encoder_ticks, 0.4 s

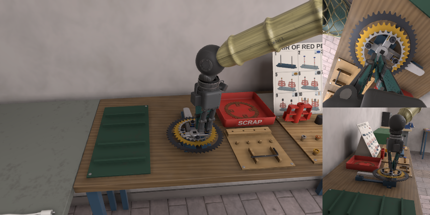R joints 150 15 34 108 147 58 131, 667 -54 93, 0 0 -100, 100 6 0, 8. Torso joints 431. Camera 119 229 558, 81 -20 -55, -25 -97 -2
3754,2221,2436,3274,3715,2706,3542,8,431

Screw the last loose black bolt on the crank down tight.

3725,2267,2490,3282,3647,2740,3410,23,431
